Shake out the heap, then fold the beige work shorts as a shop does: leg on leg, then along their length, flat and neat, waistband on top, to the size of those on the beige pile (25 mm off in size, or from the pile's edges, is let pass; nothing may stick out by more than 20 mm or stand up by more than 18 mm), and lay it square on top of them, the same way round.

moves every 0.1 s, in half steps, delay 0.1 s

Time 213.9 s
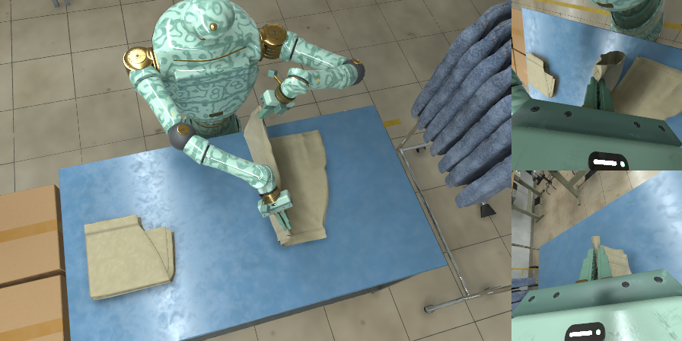C565 R548834349547564440412541475005e456788411 L522804442453588494584547528002e603785480

R481498494 L480498496 B500509499
R483498495 L480498496 B500510499
R481500494 L480498496 B500511500
R477498493 L476498497 B500512500
R476498495e477488487 L476498497 B500512500
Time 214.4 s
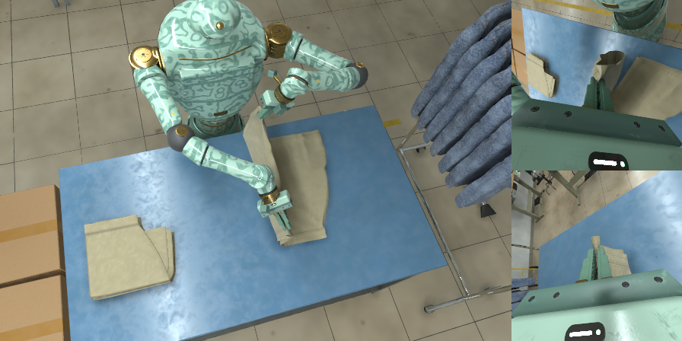C565 R548834348547564439412541475005e455788409 L521804441453588494584547528002e605784476

R474498495 L474498495 B500513500
R474500495 L474498495 B500513500
R473500492 L473498494 B500514499
R473500492 L471498494e481504472 B500515500
R469498491 L471498494e479504471 B500515500
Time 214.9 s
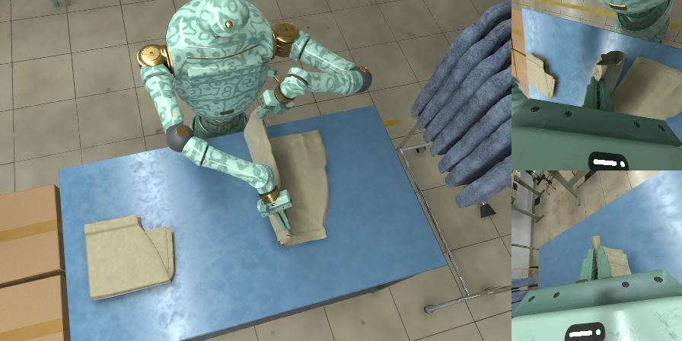C565 R548834348547564439412541475005e455786408 L521804442453588494584547528002e608784471

R471500494 L471498494 B500515500
R469500493 L469500493 B500516499
R469498491502500501500 L469498493 B500517499
R467498493 L468498495 B500517500
R469498493 L466498494 B500517500
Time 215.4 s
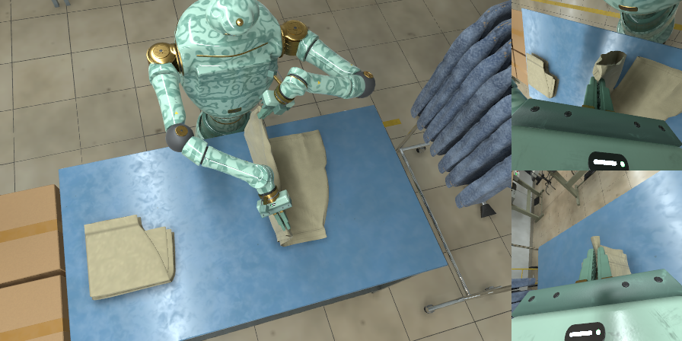C565 R548834348547565440412541475005e455785408 L521804441453588494584547528002e610783466

R467500493 L465498492 B500517500
R465500490 L465498492 B500517499
R467500491 L467498493 B501517500
R467498493 L467498493 B501518500
R467498493 L467498493e470502475 B500518500
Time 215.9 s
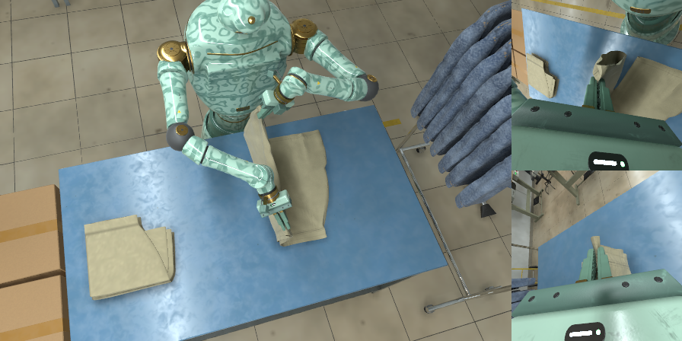C565 R547834348547565440412541475005e455785408 L521804441453588494584546528002e612782461

R467498491 L467498493 B500518499
R465498492 L464498494 B500518499
R465500490 L465498492 B500518500
R467500493 L465498492 B500518500
R469500493 L467498493 B500517500
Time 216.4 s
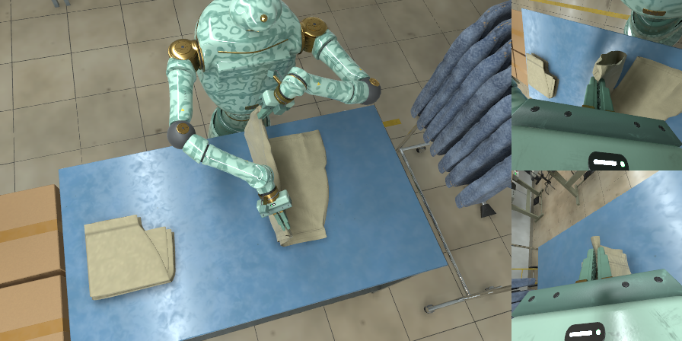C565 R548834348547564440412541475005e456784410 L521804441453588494584546528002e613781457

R465500492 L467498493 B500517499
R467500491 L467498493 B500517500
R467498491 L466498495e469500483 B500517500
R471498494 L469498493e469504483 B500517500
R471498494e477492502 L469498493 B500516499
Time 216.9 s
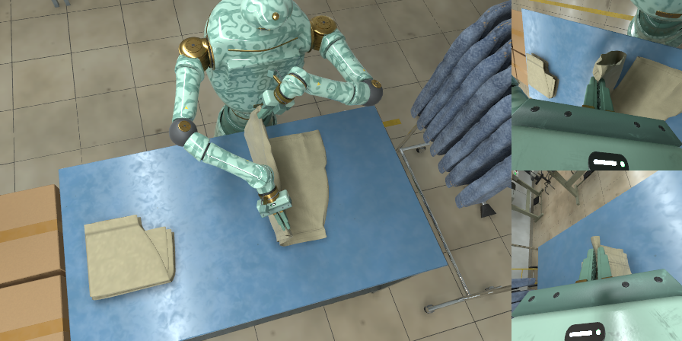C565 R547834348547564440412541475005e457785413 L521804442453588494584546527002e614780455

R469498491 L469498493 B500516499
R471498492 L470498496 B500515500
R473500494 L472498496 B500515500
R473498494 L473498494501498502500 B500514500
R473498492 L474498495 B500514500
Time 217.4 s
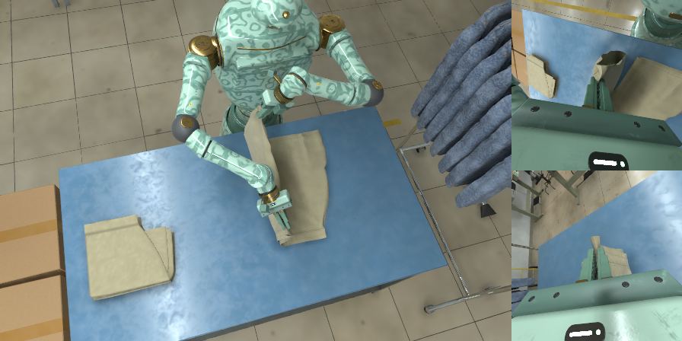C565 R547834348547564439412541476005e459784415 L521804442453588494584547527002e615779453

R475498493 L474498495500500500500 B500513500
R476500495 L476498495 B500512499
R478500496 L476498495 B500512499
R479500494 L478498496 B500511500
R481498495 L480498497 B500511500
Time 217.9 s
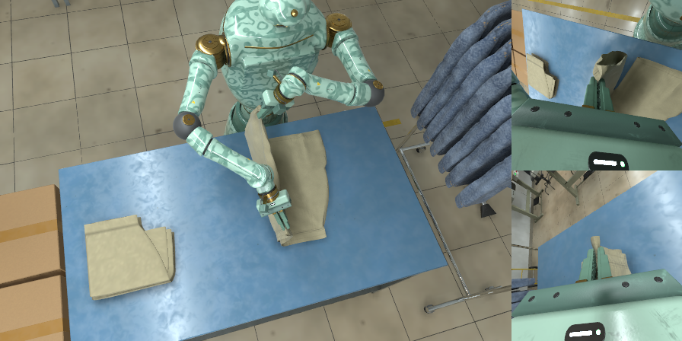C565 R547834348547564439412541476005e460784418 L521804442453588494584546528002e615778453

R482498497 L482498497e479506494 B500510500
R482498497 L482498497 B500509500
R487498496500498500500 L484498498 B500507500
R487498496 L486498498 B500507500
R487498496 L488498499 B500506500
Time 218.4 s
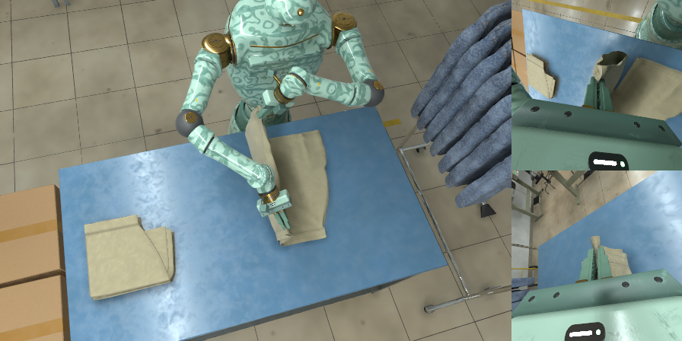C565 R547834348547564440412541475005e461784420 L521804442453588494584547528002e615779453

R490498499 L492498500 B500506500
R492500500 L492498500 B500505500
R494500498 L492498500 B500504500
R496498499 L494500500 B500503500
R496498499 L496500501
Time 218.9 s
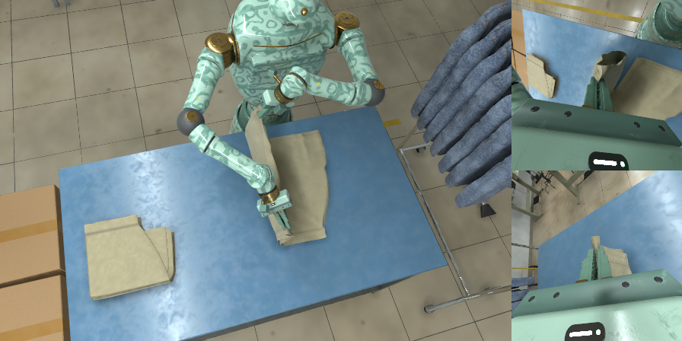C565 R548834348547565440412541475005e462784422 L521803442453588494584547528002e615778453

R498498501
hold
hold
hold
hold
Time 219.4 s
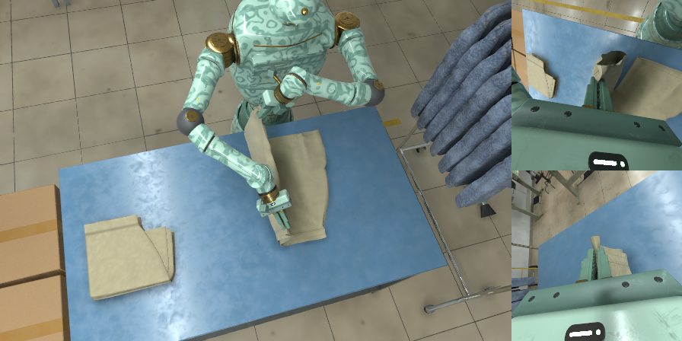C565 R547834348547565440412541475005e462784422 L521804442453588494584547528002e615778453

R502502501499500502500 L504506501
R506508502499498504500 L510514503500498500500
R512512503498498506500 L519520505
R515512506498500506500 L526522509
R519512507498500508500 L532526511
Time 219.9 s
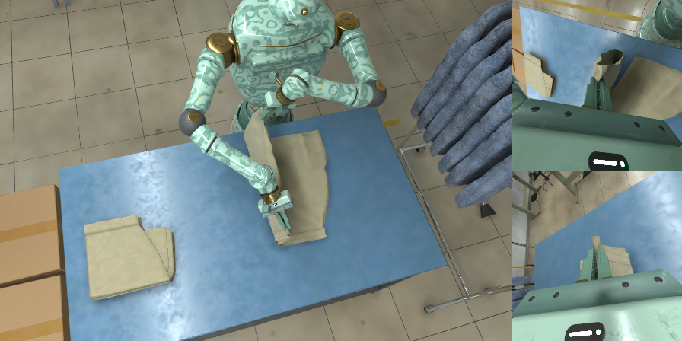C565 R549836349546566440411538474005e464784421 L524807442453588494584547528002e618780454

R521514508498500508500 L534530512
R521516506498500508500 L538532513
R521518506498500508500 L540534513
R523518508497500510500 L540536513
R524520509497500510500 L542538512e540540520
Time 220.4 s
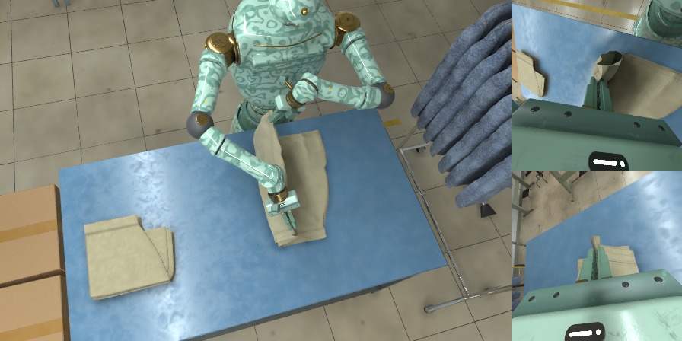C565 R554841350541568439409531473005e470785420 L534816445453588494584547528002e628787457

R525520507497500510500 L544540512
R527522508499500512500 L546542513
R526522509499500512500 L546544515
R526524509497500510500 L546544515
R525524507497500510500 L546544515
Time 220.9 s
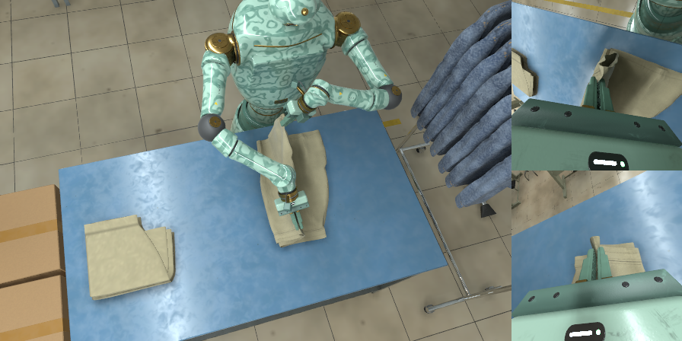C565 R561847352534570438406521473005e480787419 L546827448453588494584547528002e639797463

R524524509497500510500 L546546515
R526524509497500512500 L546546515
R526524509497500512500e545504504 L546546515e538538548
R525522507497500510500e545504504 L546544513e536536550
R525522507499500510500 L544544512e533532551
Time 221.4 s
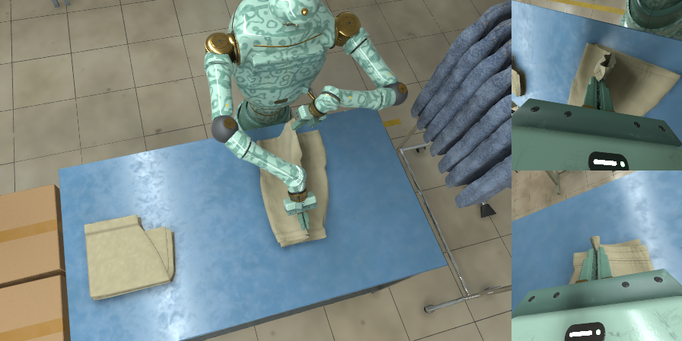C565 R568854354527572436405511472005e490789419 L558839452453588494584547528002e650806475

R523524508499500510500 L542544514
R523522508498500508500 L540542513
R521522508498500508500 L538540513
R519520505498500508500 L535536510
R517520505498500508500 L533534509
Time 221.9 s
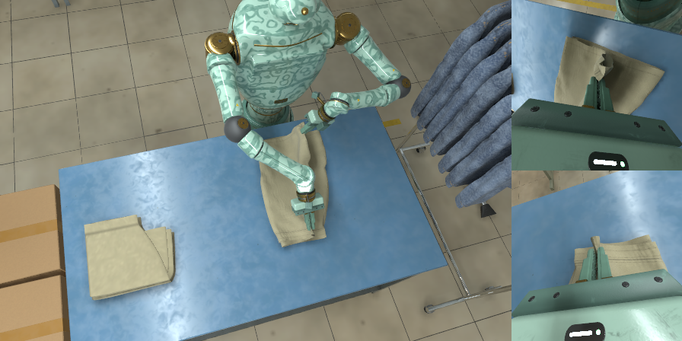C565 R574860356521573435404503472005e501792422 L568850455452588495584547528002e658813488

R517518505498500508500 L530532511
R515514506498500506500 L526528509
R513510506499500504500 L523524506
R507506504 L513514506
R504502501499500502500
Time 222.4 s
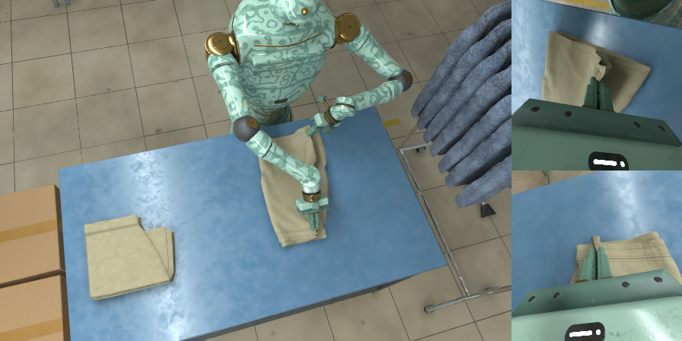C565 R578864357517574434404498472005e509796424 L576858457452588495584547528002e663816497

hold
hold
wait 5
R500500500499500502500 L506504502
R502504501498500506500 L513510504499498502500
R506508502497500510500 L521514506498498506500
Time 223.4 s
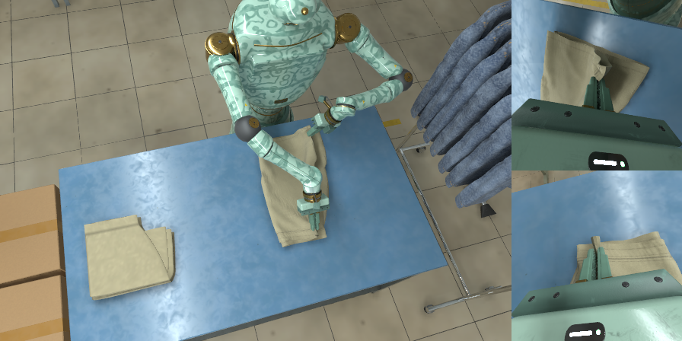C565 R578865357516574434404497472005e510796425 L576859457453588495584547528002e663816499

R510510503497500512500 L524518509498500506500
R508510502496500513500 L526520509498500506500
R508512502496500513500 L526522509498500506500
R508510502496500513500 L526524509
R510510503496500513500 L526526509499500504500
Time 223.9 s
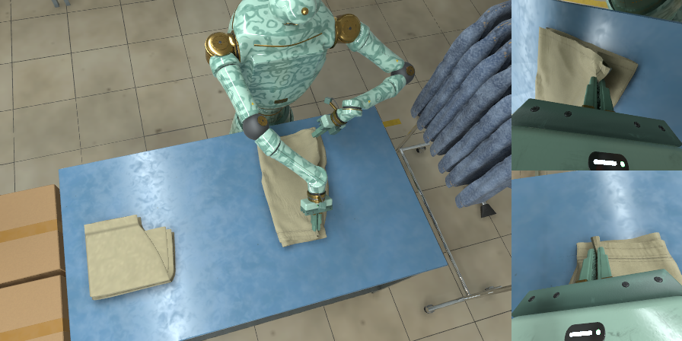C565 R580868358508573433405486472005e518799429 L582864459448585493581551528002e667816508

R508510500494500513500 L524524509
R508508500495500511500 L523522508
R506506500497500510500 L519520507
R506504502498500508500 L515518506
hold
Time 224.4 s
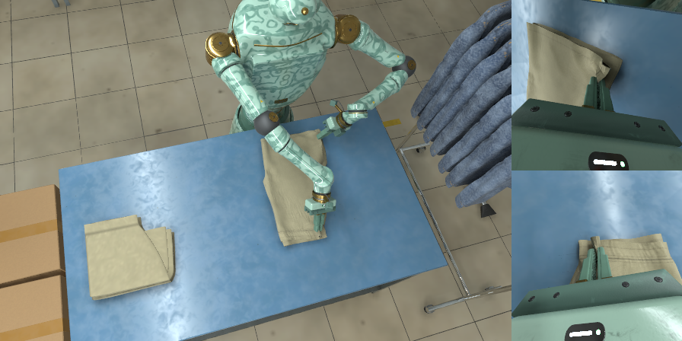C565 R582871358500572431407475473005e528804437 L589870461447584492580553528002e669816515

R500500500498500501500
L499500502
hold
hold
L498500506
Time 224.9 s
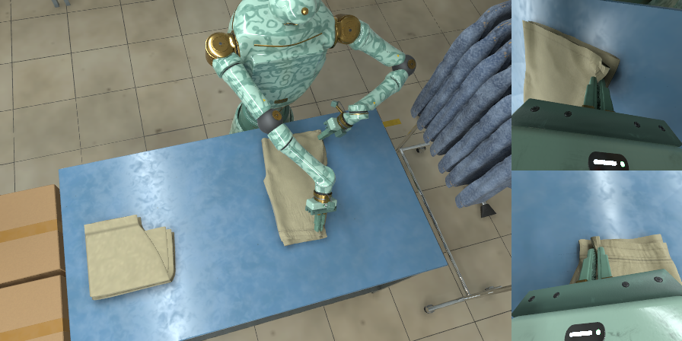C565 R583871358499571430408472473005e530806439 L590872461447584492580553528002e670816516

R500500500500500500506 L495500509
R500498500 L495500511
R500498500500500500512 L497500510500500500510
R500498500 L498500506500500500507
R501498502500500500511 L499498504500500500506
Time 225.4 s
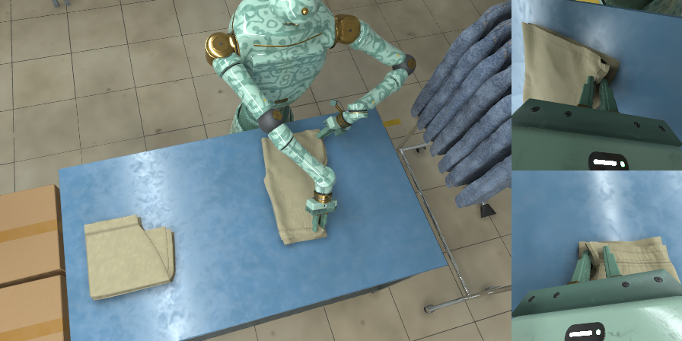C565 R583871358499571430408472474023e531806439 L589872463447584492580553528012e670816517

R503498503 L499496502
R501496502 L502494501500500500511
R500488506 L506488502
R498478508 L512482503
R497472510 L513478504
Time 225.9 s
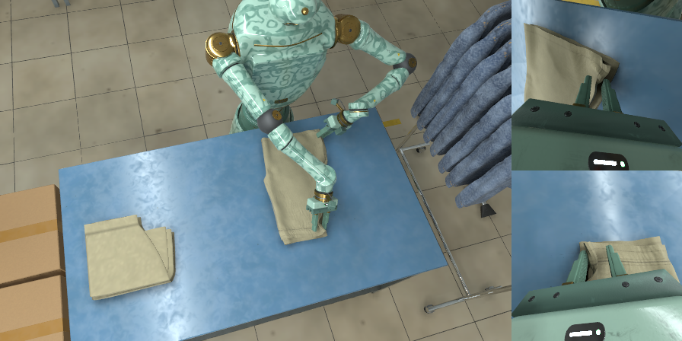C565 R583869359499571430408472473034e530805438 L590870463447584492580553528020e670815518

R497470512502500499503 L515478504501500498504
R485466508506500493500 L520472502500500494500
R469462508510502488500 L524466496499500489500
R454456508513502483500 L530460490497502487500
R448452508516502480500 L535456485497502482505
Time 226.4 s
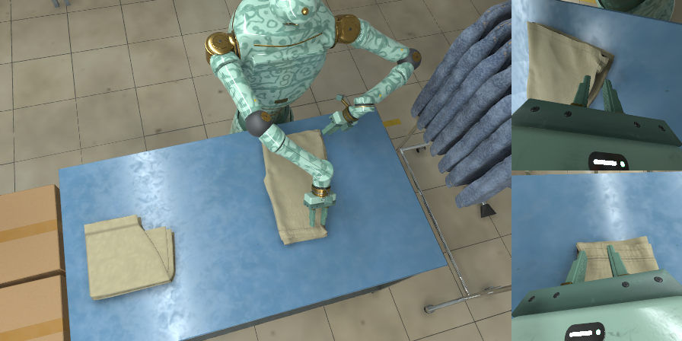C565 R579860361503574433406479473037e519794428 L596863463451587492583549528024e673810519

R439450504516502482500 L537454479497500481500
R431452501512502487500 L537454473495500480500
R424454497510500493500 L535456464494500484500
R418454496509500496500 L533458457493500488504
R413456492507500496500 L532460451493500488500
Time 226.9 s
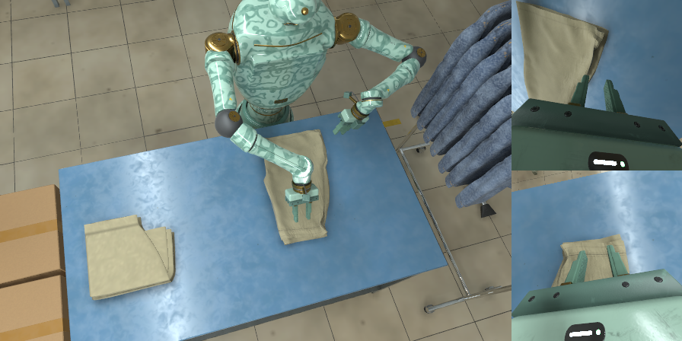C565 R562848361511580441404493472037e494781420 L606851455465593488590537525033e674803515

R411458492507500496500 L534460447491500489500
R410464489509500498500e417470508 L530464444491500489500
R412468488509502498503e424474512 L529468442493498490505
R414474486507502498500 L527474439492498492500
R419480486505500497500 L525478441492500492500
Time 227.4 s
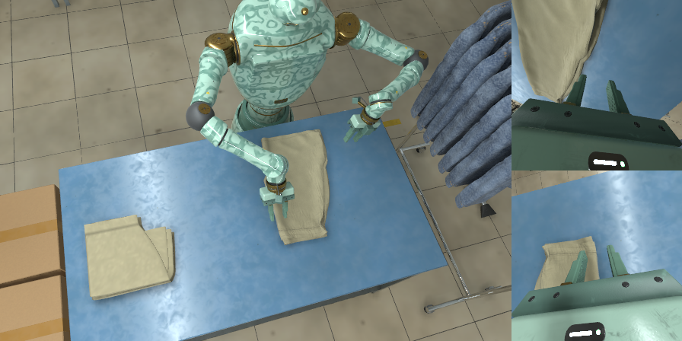C565 R539838358514583446404498472037e471773421 L614842441475595481593529524038e673799508

R431486487505500497500 L519482447494500492500
R443490488504500499500 L514486456496498493500
R467494493 L509494476
L505498491496500499503
hold
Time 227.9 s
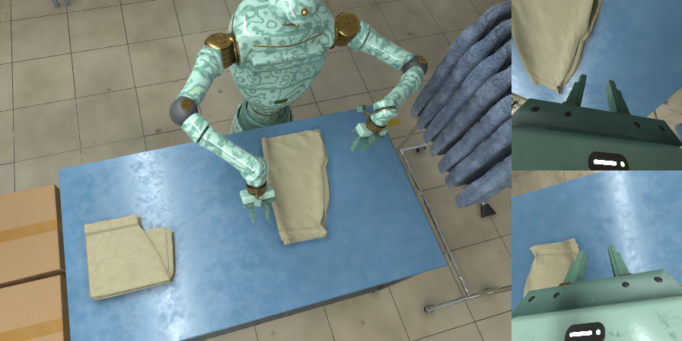C565 R524835355515585449404500472040e458772424 L618839429480595477594525523038e671798500

hold
hold
hold
R500500516503508497500 L493500509501506498500
R500500535505514495500 L489504518501514496500
R502500546507518496500 L486506521501518496500
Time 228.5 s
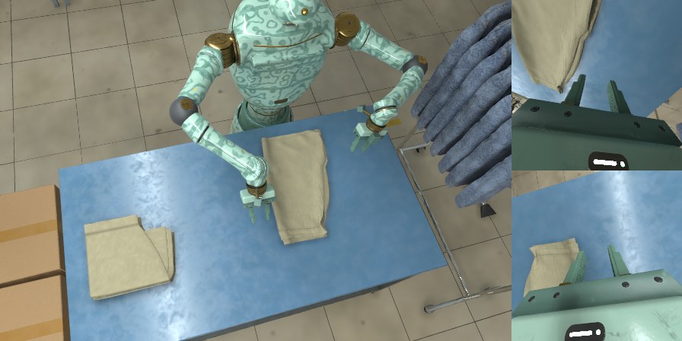C565 R525836356514585449403501474040e458772424 L618839430480595477594525521041e671799501

R500502552510520494500 L485508523501520496500
R501504556510522494500 L485508525504522495500
R502506561510524493500 L484508529504524495500
R505506564512524493500e497488503 L479510529502526494500
R504508568515526492500 L479512529502528494500
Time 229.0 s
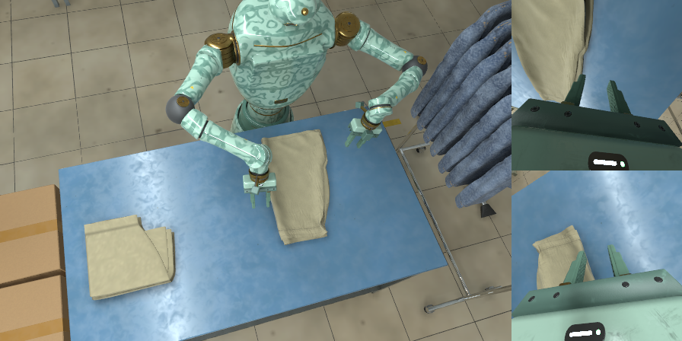C565 R525837370510588454401507493040e455771425 L614841436480596483598521503041e671799501

R505510572515528492500 L479512531502530494500
R504512574513530491500 L479514531504530495500
R506514576515530492500 L476514533504530493500
R507514577515530492500 L476514533502530492500
R509516579515532492500 L474516532502534492500
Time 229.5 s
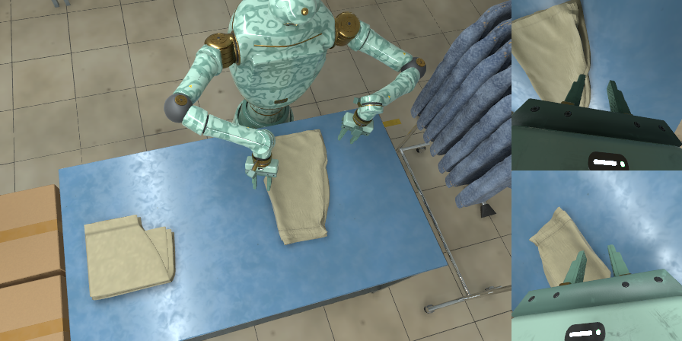C565 R526839389506593463403514520040e454770426 L608845444482598490596516477041e670801500

R508516581515532490500 L474516532502534494500
R509516579515532490500 L476516533502532494500
R509518579517532490500 L476518535504532493500
R509518579517532492500e510516494 L474518532504534493500
R509520577515532492500e510516494 L475518530502534492500
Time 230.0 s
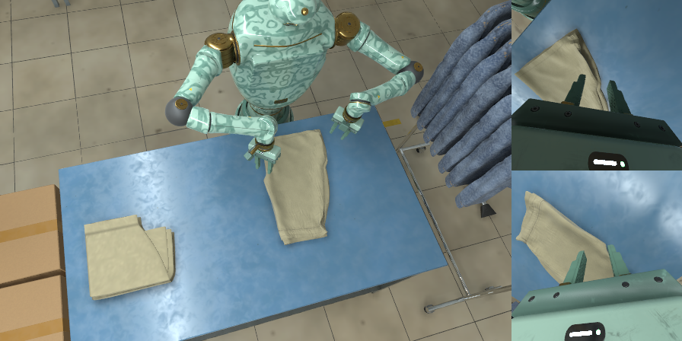C565 R528844410505597474415518549040e455775425 L602849453486599497586511449041e668803497

R509520577514532496500 L475516528500534492500e484520483
R510522576513534497500 L475518528500534494497
R509524573513534499500 L476518526499534496500
R509526571513532499500 L476518525497532495500
R508524567511530499500 L475518522498532493500
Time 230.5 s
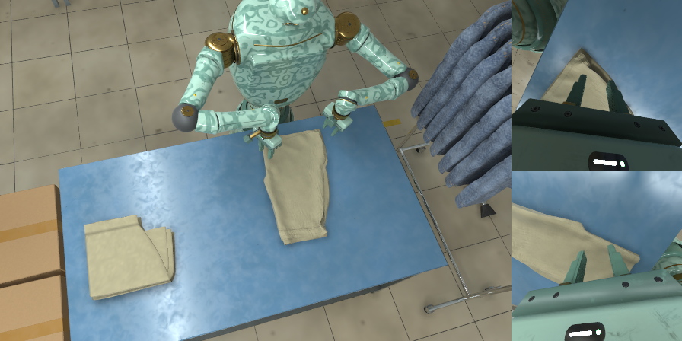C565 R531850430503599485435513575040e460780423 L595854460492600501566506425038e664808492

R509526565511530499500 L477518523498530493500
R510526561510528501500 L478516521499528496500
R510526555510526501497 L480516519499526496500
R511524551509524498500 L482516518499526496500
R507522548509522498500 L483514516499524496500
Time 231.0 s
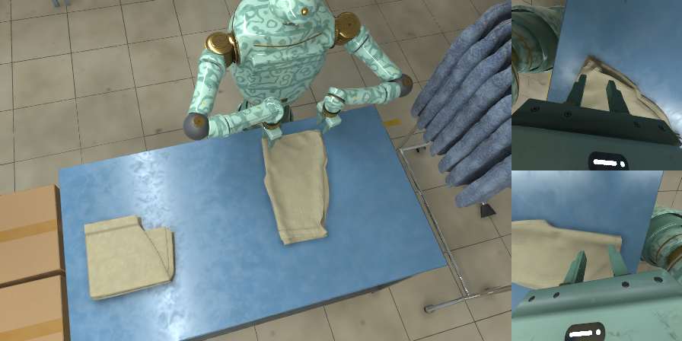C565 R533857446500600494457505590040e468790421 L589859466497600501544502410038e659812488

R507520543508520500500e521528500 L484512514499520498500
R507518535506516500500 L487510511499516498500
R505510520504510499500 L494506507499510498500
hold
R499500502500500500500
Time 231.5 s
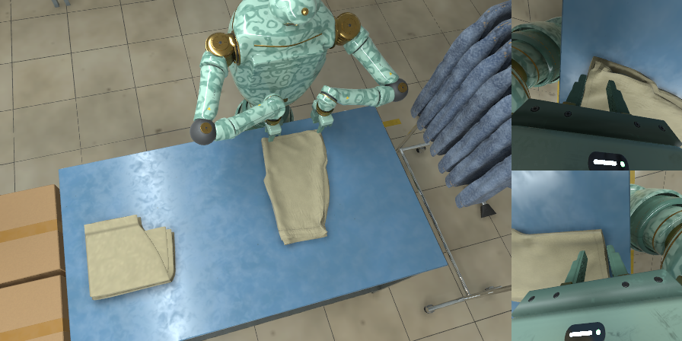C565 R535862456500600500472500596037e472798421 L586862469500600500528500404038e656815485

hold
R499502502498498499500 L498502501
R500512500492496498500 L494514500494500498500
R502526501488494497500 L491526502487500496500e487532509
R501532502485494496500 L489532503485500496500
